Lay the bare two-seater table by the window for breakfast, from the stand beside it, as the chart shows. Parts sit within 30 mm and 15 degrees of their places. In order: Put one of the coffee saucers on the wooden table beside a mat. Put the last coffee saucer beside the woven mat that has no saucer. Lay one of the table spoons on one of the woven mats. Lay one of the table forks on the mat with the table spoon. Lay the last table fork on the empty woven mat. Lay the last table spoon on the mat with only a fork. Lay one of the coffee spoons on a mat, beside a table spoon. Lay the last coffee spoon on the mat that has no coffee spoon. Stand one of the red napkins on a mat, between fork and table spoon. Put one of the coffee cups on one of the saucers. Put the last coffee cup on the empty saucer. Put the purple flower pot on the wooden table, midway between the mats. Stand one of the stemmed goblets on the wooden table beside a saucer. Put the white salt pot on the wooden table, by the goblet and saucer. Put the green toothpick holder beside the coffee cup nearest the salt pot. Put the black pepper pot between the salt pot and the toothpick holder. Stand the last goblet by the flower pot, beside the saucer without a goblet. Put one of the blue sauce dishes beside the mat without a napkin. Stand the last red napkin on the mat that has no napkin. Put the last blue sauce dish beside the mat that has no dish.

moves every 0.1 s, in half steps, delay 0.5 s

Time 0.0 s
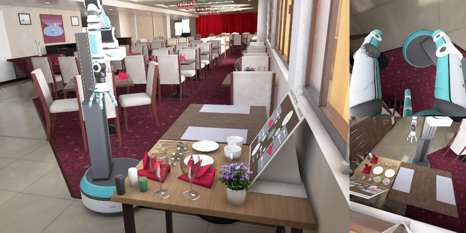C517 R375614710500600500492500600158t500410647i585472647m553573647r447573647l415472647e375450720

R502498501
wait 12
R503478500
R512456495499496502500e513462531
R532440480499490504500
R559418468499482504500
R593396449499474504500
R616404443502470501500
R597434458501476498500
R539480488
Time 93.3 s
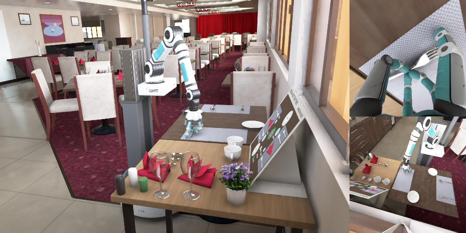C517 R526659677500600500597500476005t500490633i589471645m506508633r493510633l410471645e499505714

Rt500496500m502503500r498503500
Rt500493500i509497495m504506500r496505500l493498496
Rt500492500i513496492m504507500r496505500l482494489
Ri513496492m503505500l482494488
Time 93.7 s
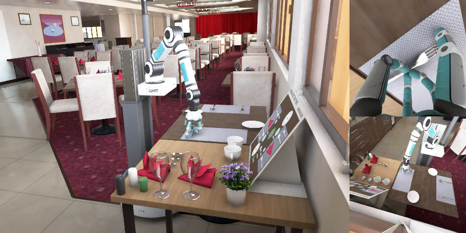C517 R526659677500600500597501476007t500490633i589471645m507509633r493510633l410471645e499505714

Ri512496492r499501500l486496490
Ri509497494
Ri508498494l493498493
Ri507498495
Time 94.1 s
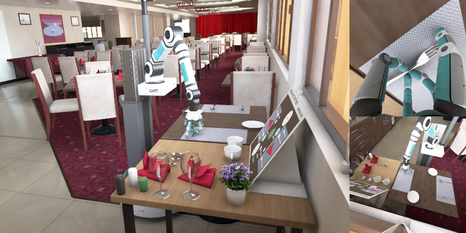C517 R526659677500600500597500476014t500486633i590470644m509512633r491513633l410470645e499505714

Rl493498494
Rl494498494
Rl496499496
Ri501500499l497499497
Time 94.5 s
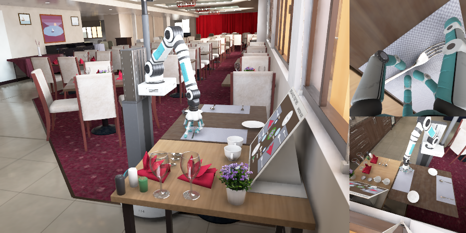C517 R526659677500600500597500476024t500480632i607465634m512516633r488516633l393465635e499505714

hold
R497498500
Ri502499498
hold
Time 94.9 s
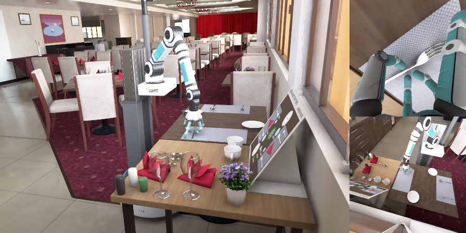C517 R526659677500600500597500476024t500480632i611464631m512516633r488516633l389464631e499505714

hold
R497484497t500498500i501500499m501502500r499502500
R494468492t500497500m502502500r498503500
R485462475498506499500
R474466459500514500500m501501500
R472472449500524500500i502499498
R472480446500532500500
